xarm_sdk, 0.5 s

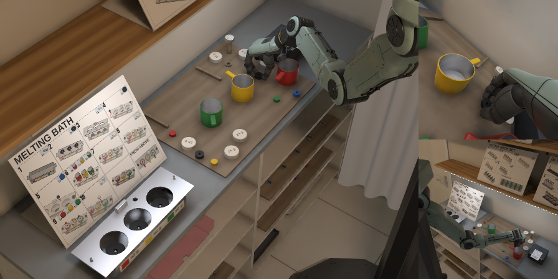R 374 -569 28, 0 0 -100, 87 -50 0, 21, tips 19 36 149, 31 77 150, 8 75 150, -14 49 79. Base. Camera 479 1080 1422, 3 -69 -72, -100 -4 0
arm.set_servo_cartesian([374.5, -568.5, 28.1, -179.9, 0.2, 60.3])
arm.set_gripper_position(152)
arm.move_thumb(19.5, 36.3, 149.4)
arm.move_index(30.8, 76.8, 149.9)
arm.move_middle(8.5, 75.2, 150.4)
arm.move_ring(-13.7, 48.9, 79.1)
base.move(0.0, 0.0, 0.0)

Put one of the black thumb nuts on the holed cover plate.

arm.set_servo_cartesian([374.3, -567.6, 35.1, -179.9, 0.2, 60.3])
arm.set_gripper_position(28)
arm.move_thumb(20.4, 49.8, 145.2)
arm.move_index(29.6, 71.4, 147.9)
arm.move_middle(7.4, 69.1, 148.0)
arm.move_ring(-13.7, 48.9, 74.2)
base.move(0.3, 0.0, 0.0)
